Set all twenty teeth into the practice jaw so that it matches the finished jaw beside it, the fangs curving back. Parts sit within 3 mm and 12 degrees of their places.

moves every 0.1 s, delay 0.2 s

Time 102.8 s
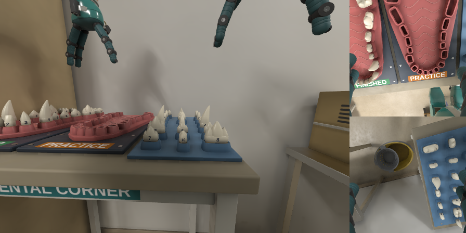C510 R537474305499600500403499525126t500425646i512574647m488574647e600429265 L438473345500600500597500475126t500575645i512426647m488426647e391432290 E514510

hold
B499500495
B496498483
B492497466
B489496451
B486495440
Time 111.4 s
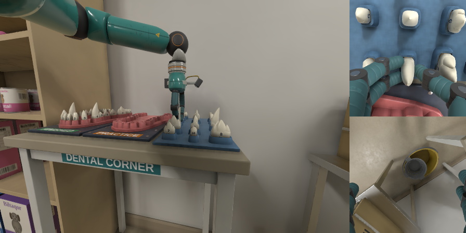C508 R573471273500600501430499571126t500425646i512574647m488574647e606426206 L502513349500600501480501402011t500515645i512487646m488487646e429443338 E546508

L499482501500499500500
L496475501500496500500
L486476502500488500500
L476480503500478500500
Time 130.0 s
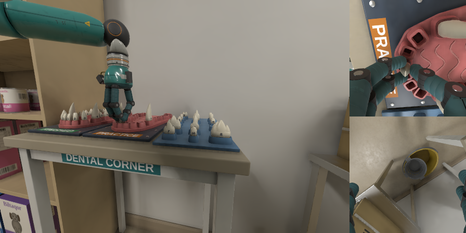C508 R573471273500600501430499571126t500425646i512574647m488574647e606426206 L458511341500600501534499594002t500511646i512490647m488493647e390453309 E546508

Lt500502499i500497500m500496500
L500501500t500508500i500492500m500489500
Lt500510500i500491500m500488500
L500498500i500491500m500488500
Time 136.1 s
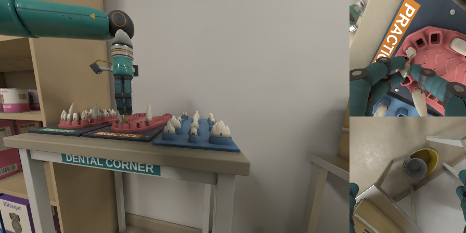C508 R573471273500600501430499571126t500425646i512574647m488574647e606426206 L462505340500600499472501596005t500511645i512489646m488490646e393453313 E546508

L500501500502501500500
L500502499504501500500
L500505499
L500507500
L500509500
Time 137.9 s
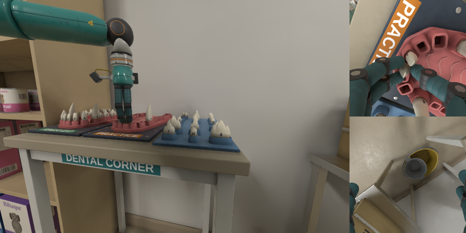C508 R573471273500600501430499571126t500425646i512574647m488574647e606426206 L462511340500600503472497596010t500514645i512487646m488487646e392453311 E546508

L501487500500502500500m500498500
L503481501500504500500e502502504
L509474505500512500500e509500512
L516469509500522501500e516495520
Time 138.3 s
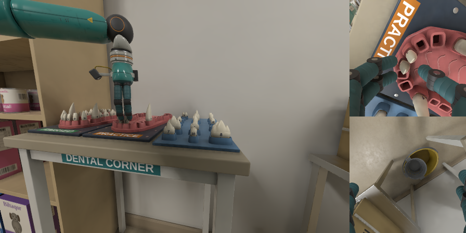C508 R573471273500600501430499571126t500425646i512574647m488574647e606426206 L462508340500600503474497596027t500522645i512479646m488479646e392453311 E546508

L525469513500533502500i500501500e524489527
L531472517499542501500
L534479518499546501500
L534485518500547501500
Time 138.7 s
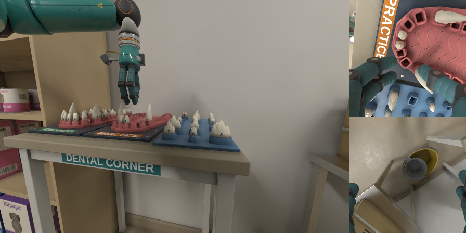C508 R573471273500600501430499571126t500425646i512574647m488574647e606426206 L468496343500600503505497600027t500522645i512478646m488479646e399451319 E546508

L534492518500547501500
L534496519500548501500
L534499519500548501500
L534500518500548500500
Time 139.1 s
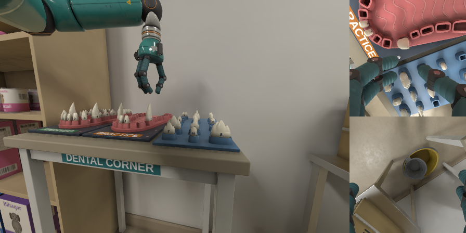C508 R573471273500600501430499571126t500425646i512574647m488574647e606426206 L483488351500600502567499574027t500522645i512479646m488479646e413444330 E546508

L534501518500548500500e531491512
L534501519501548500500
L534500519501548500500
L534501518500548500500
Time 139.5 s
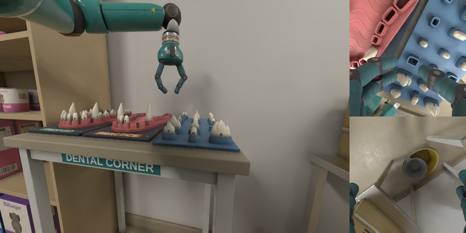C508 R573471273500600501430499571126t500425646i512574647m488574647e606426206 L496488358499600501598501521027t500522645i512479646m488479646e428441337 E546508

L534502518500547500500
L534504518500547500500
L533510518500548500500e537502506
L533517518500548500500e535505504
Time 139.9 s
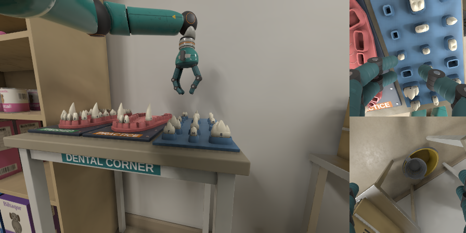C508 R573471273500600501430499571126t500425646i512574647m488574647e606426206 L513488367499600501583501444027t500522645i512479646m488479646e444440342 E546508

L533526518501548499500e536511505
L534532518501547499500
L531531518500544499500
L528527515500540500500
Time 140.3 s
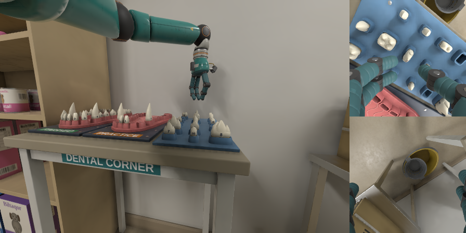C508 R573471273500600501430499571126t500425646i512574647m488574647e606426206 L525494374499600500535501406027t500522645i512479646m488479646e460443344 E546508

L520519511501529500500
L512511506501518500500
L505505503500509499500
hold
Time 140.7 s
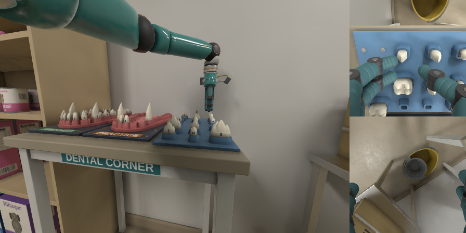C508 R573471273500600501430499571126t500425646i512574647m488574647e606426206 L539507381500600500471500404027t500522645i512479646m488479646e475450344 E546508

hold
hold
L500505500t500495500i500504500m500504500
L501510500
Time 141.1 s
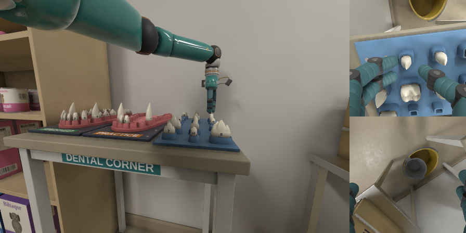C508 R573471273500600501430499571126t500425646i512574647m488574647e606426206 L541508382500600500463500407027t500522645i512479646m488479646e476451344 E546508

L501512500i500504500m500504500
L500511500t500495500i500504500m500504500
L500508500t500495500i500504500m500504500
L500504500t500495500i500504500m500504500
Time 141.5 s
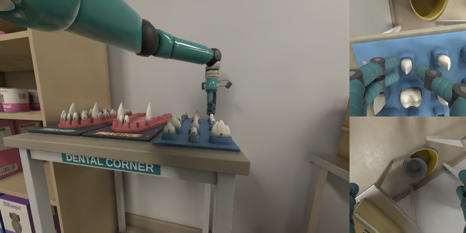C508 R573471273500600501430499571126t500425646i512574647m488574647e606426206 L541511382500600500463500407020t500518645i512482646m488482646e476453345 E546508

Lt500495500i500505500m500504500
Lt500495500i500505500m500504500
Lt500501500i500505500m500501500
Lt500498499i500501500
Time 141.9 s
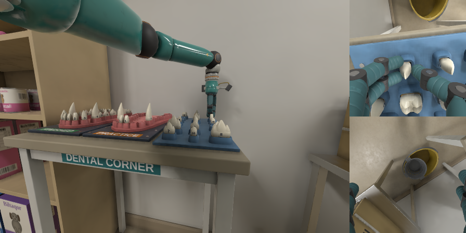C508 R573471273500600501430499571126t500425646i512574647m488574647e606426206 L541514382500600500463500407010t500513645i512487646m488486646e476454345 E546508

L500496500t500496498i500501499m500502499
L500491500
L500480500i500502499m500503499
L499471500500499500500
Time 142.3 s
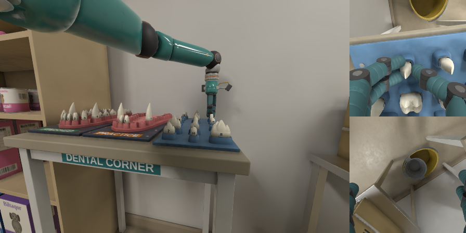C508 R573471273500600501430499571126t500425646i512574647m488574647e606426206 L541513382500600500463500407008t500512646i512489647m488487647e476454345 E546508

L494462497500494500500i500503499
L486458493500488501500
L472460487500476501500e470476499
L460466482500465500500e453477499
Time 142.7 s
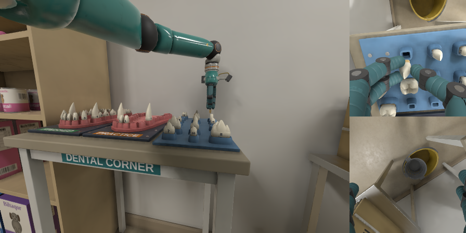C508 R573471273500600501430499571126t500425646i512574647m488574647e606426206 L540501382501600500467500406007t500511645i512488647m488487646e475449344 E546508

L450475478500457500500
L445485476499452500500
L444493475499450500500
L445498474499450501500
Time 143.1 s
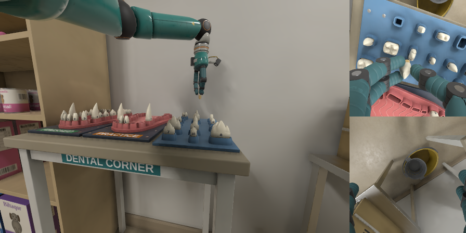C508 R573471273500600501430499571126t500425646i512574647m488574647e606426206 L527488376500600501505501400007t500511645i512489647m488487646e457440343 E546508

L444500474499450501500
L444500475499451500500
L444500475499450500500
L444502475499450501500
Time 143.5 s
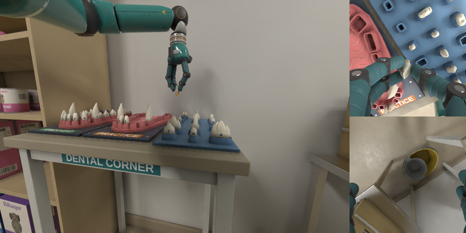C508 R573471273499600501430499571126t500425646i512574647m488574647e606426206 L500485363500600501577501436007t500511645i512489647m488487646e431441338 E546508

L444508475499450501500e450518470
L445516475499451500500
L450525477499454500500
L454531480499459501500
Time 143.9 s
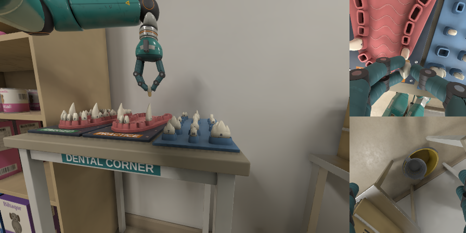C508 R573471273499600501430499571126t500425646i512574647m488574647e606426206 L475487352499600501600501505007t500511645i512489647m488487646e408446327 E546508

L467531486499471500500
L480528491500482500500e483509477
L491520496500491501500e493506490
L497513499
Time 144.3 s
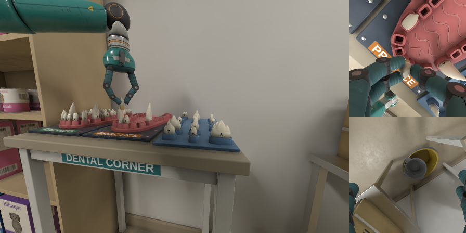C508 R573471273500600501430499571126t500425646i512574647m488574647e606426206 L458497344500600500583500556007t500511645i512489647m488487646e391454310 E546508

hold
hold
hold
L501501501499500500500
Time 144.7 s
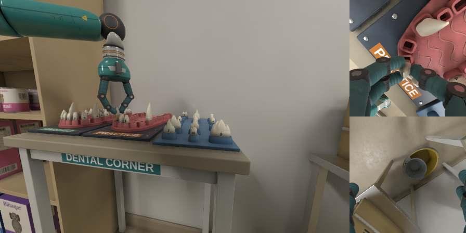C508 R573470273500600501430499571126t500425646i512574647m488574647e606426206 L454505343500600500576500565007t500511645i512489647m488487646e389455307 E546508

L502503501498500501500
L502506501
L501507501
L500508500
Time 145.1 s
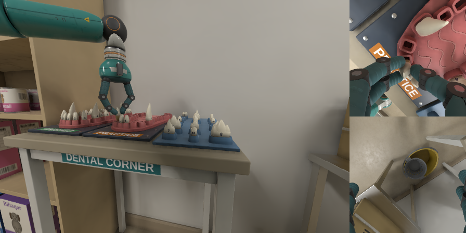C508 R573471273500600501430499571126t500425646i512574647m488574647e606426206 L455506343499600498576502565007t500511645i512489647m488487646e390454308 E546508

L500509500
L500508500
L500506500
hold
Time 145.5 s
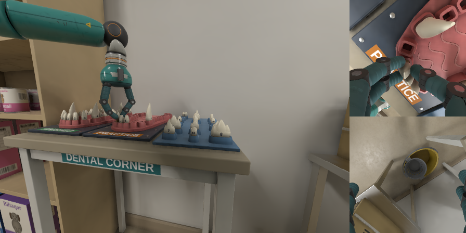C508 R573471273500600501430499571126t500425646i512574647m488574647e606426206 L455509343499600498576502565007t500511645i512489647m488487646e390454308 E546508

hold
hold
L500501500t500499500i500502500m500501500
Lt500499500i500501500m500501500
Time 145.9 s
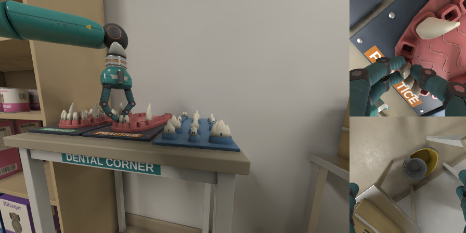C508 R573471273500600501430499571126t500425646i512574647m488574647e606426206 L455511343499600498576502565007t500511645i512489647m488487646e390454308 E546508

L500501500t500502500i500498500m500498500
Lt500503500i500497500m500497500
L500498500t500504500i500495500m500495500
L500493500t500509500i500491500m500491500
L500486500m500494500
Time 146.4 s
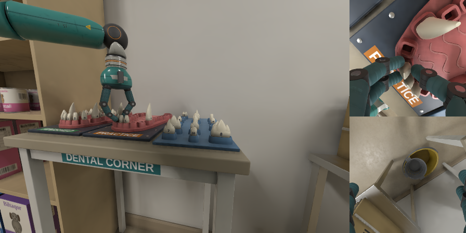C508 R573471273500600501430499571126t500425646i512574647m488574647e606426206 L455511343499600498576502565010t500513645i512487647m488486647e390454308 E546508

L501480500i500495500m500497500e501502503
L502475501e502502505
L505471502500498500500e506498509
L514473504500495500500e514493517
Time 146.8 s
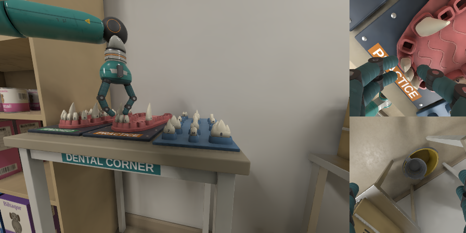C508 R573470273500600501430499571126t500425646i512574647m488574647e606426206 L455505343499600498576502565025t500521646i512479647m488479647e390454309 E546508

L527477508500493500500
L541485513500489500500
L551492517500485500500
L556497519500484500500
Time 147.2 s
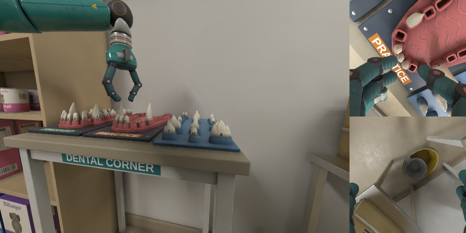C508 R573471273500600501430499571126t500425646i512574647m488574647e606426206 L459495344499600498573502569026t500522645i512479647m488479647e395452315 E546508

L559499519500483500500
L559501519501483500500
L559502519501483500500e553489525
L559505519501483499500
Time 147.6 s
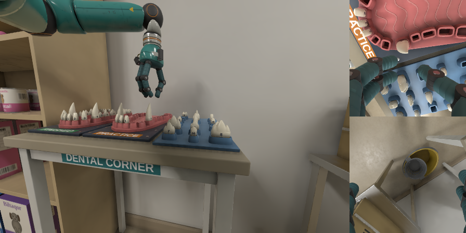C508 R573471273500600501430499571126t500425646i512574647m488574647e606426206 L484492353499600498553502584026t500522645i512479647m488479647e415444331 E546508

L559509519501483499500
L558518519501483499500
L557525519501484499500
L552529518501485500500
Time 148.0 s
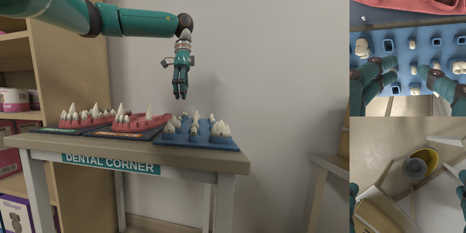C508 R573471273500600501430499571126t500425646i512574647m488574647e606426206 L510494361499600498530502595026t500522645i512479647m488479647e439441341 E546508

L545528515501487500500
L532520511501491499500e533508501
L519512507501494499500e519503499
L508506503
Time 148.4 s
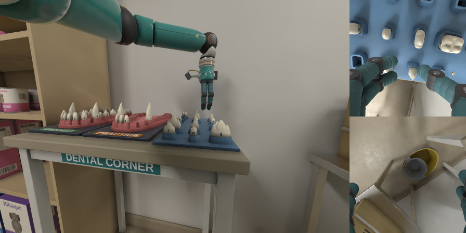C508 R573471273500600501430499571126t500425646i512574647m488574647e606426206 L533505368499600499508501600026t500522645i512479647m488479647e463445345 E546508

hold
L500500501
hold
hold
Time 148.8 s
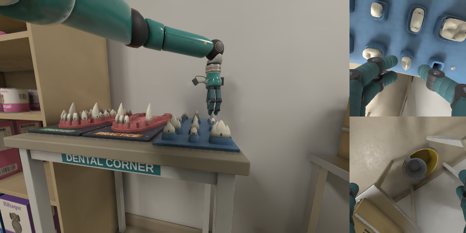C508 R573471273500600501430499571126t500425646i512574647m488574647e606426206 L538508370500600500503500600026t500522645i512479647m488479647e468446344 E546508

L500505500t500496500i500505500m500504500
L500510500t500495500m500505500
L499513500t500495500i500506500m500505500
L500511500t500495500i500506500m500505500
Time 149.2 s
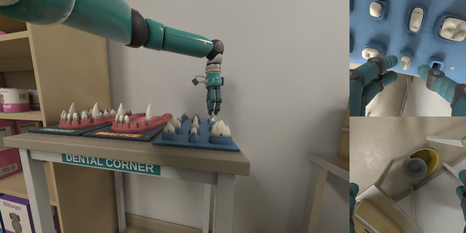C508 R573471273500600501430499571126t500425646i512574647m488574647e606426206 L538509370500600500503500600025t500521645i512480647m488479647e468446345 E546508

L500508500t500495500i500506500m500505500
L500505500t500495500i500506500m500505500
Lt500495500i500506500m500505500
Lt500499500i500501500m500501500
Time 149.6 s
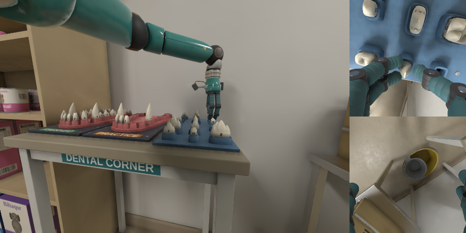C508 R573471273500600501430499571126t500425646i512574647m488574647e606426206 L538513370500600500503500600012t500515645i512487647m488485647e468448345 E546508

Lt500497498i500503498m500502498
L500500500m500502498
L500496500t500495499i500504499m500504499
L500489500t500495499
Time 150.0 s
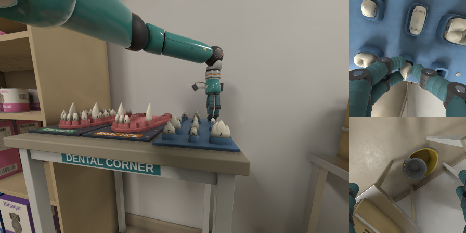C508 R573471273500600501430499571126t500425646i512574647m488574647e606426206 L538514370500600500503500600008t500513645i512489647m488487646e468448345 E546508

L498479499
L495472498500499500500
L485465493500496500500
L472463488500494500500
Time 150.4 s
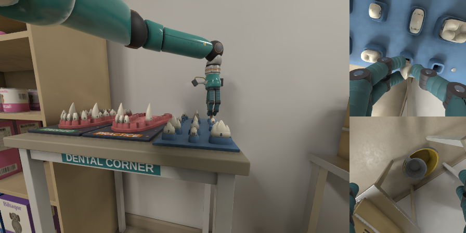C508 R573471273500600501430499571126t500425646i512574647m488574647e606426206 L537508370500600500503500600007t500512646i512489647m488488647e468447345 E546508

L458469483499492500500
L448479479499490500500
L444489476500489500500
L442495475500489501500
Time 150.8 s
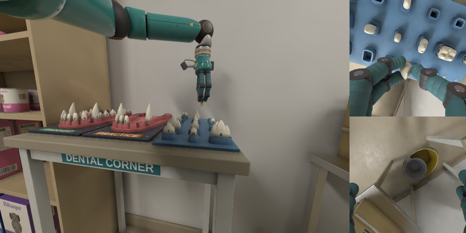C508 R573471273500600501430499571126t500425646i512574647m488574647e606426206 L526495365500600500495500600007t500512646i512490647m488488647e455441343 E546508

L441498475499488501500
L441500475499488500500
L441502475499489500500
L442504476499489501500
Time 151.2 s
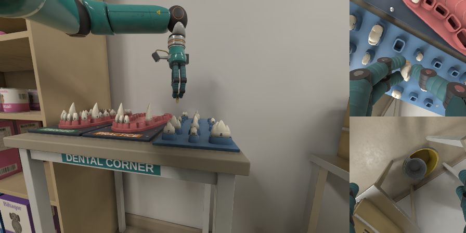C508 R573471273499600501430499571126t500425646i512574647m488574647e606426206 L498492354501600500476500597007t500512646i512490647m488488647e429441338 E546508

L446510477499489501500e451518468
L453517480499491501500
L467523486499494501500
L479525492500496501500
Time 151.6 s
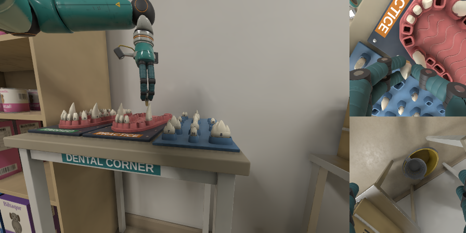C508 R573471273499600501430499571126t500425646i512574647m488574647e606426206 L474495343501600500460500592007t500512646i512490647m488488647e405447325 E546508

L491520496500498500500
L497512499
L500506500
hold
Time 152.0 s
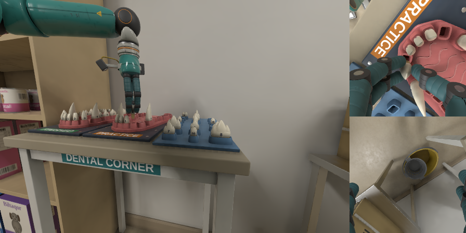C508 R573471273500600501430499571126t500425646i512574647m488574647e606426206 L466504340500600500456500590007t500512646i512490647m488488647e396452316 E546508

hold
hold
L500501500502500501500
L500502500503501501500
L500505499
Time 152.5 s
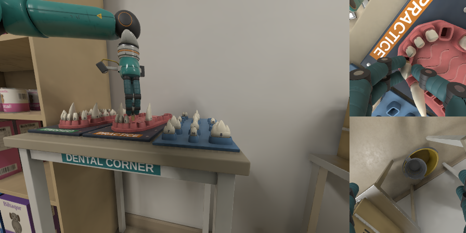C508 R573471273500600501430499571126t500425646i512574647m488574647e606426206 L467505340500600500456500590007t500512646i512490647m488488647e396452316 E546508

L500507500
L500508500
L500509500
L500508500e500503501
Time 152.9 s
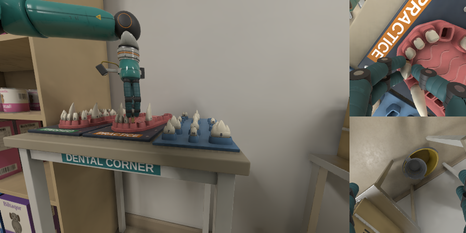C508 R573471273500600501430499571126t500425646i512574647m488574647e606426206 L466507340499600502457497590007t500512646i512490647m488488647e396451316 E546508

L500506500
L500503500501500500500
hold
hold
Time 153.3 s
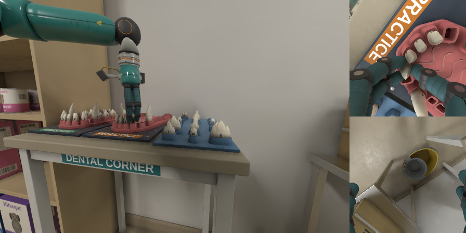C508 R573471273500600501430499571126t500425646i512574647m488574647e606426206 L467510340500600502457498590007t500512646i512490647m488488647e396452316 E546508

Lt500497499m500502500
L500501500t500499500i500501500m500501500
Lt500501500i500499500m500499500
L500500500t500502500i500498500m500498500
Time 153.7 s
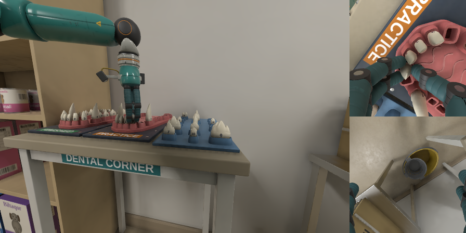C508 R573471273500600501430499571126t500425646i512574647m488574647e606426206 L467511340499600503457497590007t500513646i512490647m488488647e396452316 E546508

L500497500t500504500i500496500m500496500
L500493500500501500500t500505500i500495500m500495500
L503487501500506500500t500509499i500488499m500490499
L507480501499513500500i500491499m500493499
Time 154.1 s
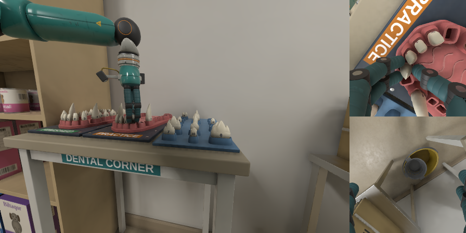C508 R573471273500600501430499571126t500425646i512574647m488574647e606426206 L467511340499600503457497590011t500515646i512488647m488486647e396452316 E546508

L512474501499525501500
L517472502500537501500t500502500
L521476503500544501500
L523482502499547501500
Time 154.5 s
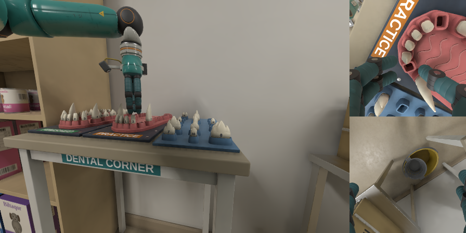C508 R573471273500600501430499571126t500425646i512574647m488574647e606426206 L469502340499600503476497597028t500523645i512478647m488478646e398451319 E546508

L523490502499549501500
L522496503500549501500
L522498503500550501500
L523500502499550501500
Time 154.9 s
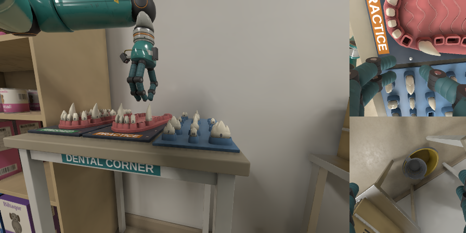C508 R573471273500600501430499571126t500425646i512574647m488574647e606426206 L479494341499600502543499590030t500524645i512477647m488477646e407447326 E546508

L523500503499549501500
L522500503500549500500
L522500503500549500500
L523500502500550500500e521493509
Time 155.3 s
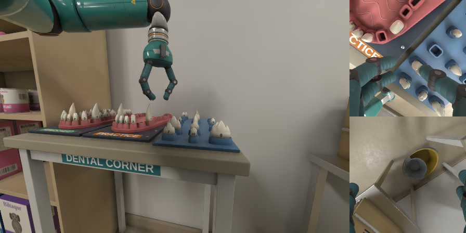C508 R573471273500600501430499571126t500425646i512574647m488574647e606426206 L489494342499600501593501537030t500524645i512477647m488477646e416444332 E546508

L523501502500549500500e521493508
L522500503500549500500e520493507
L522502503499550500500
L522503503499550500500
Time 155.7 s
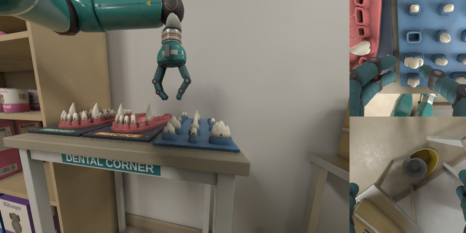C508 R573471273500600501430499571126t500425646i512574647m488574647e606426206 L497494343499600502596501474030t500524645i512477647m488477646e425441336 E546508

L522511502500549500500
L522518502500549500500
L521523502500546499500e519502506
L519524503500541499500
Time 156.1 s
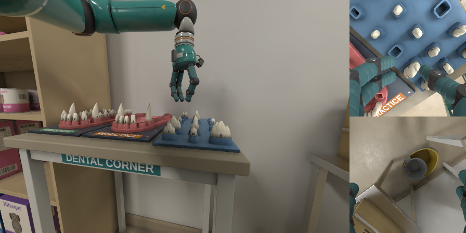C508 R573471273500600501430499571126t500425646i512574647m488574647e606426206 L507495345499600501554501416030t500524645i512477647m488477646e434440339 E546508

L514519502500531499500
L508512501500519500500
L503506501500509500500
hold
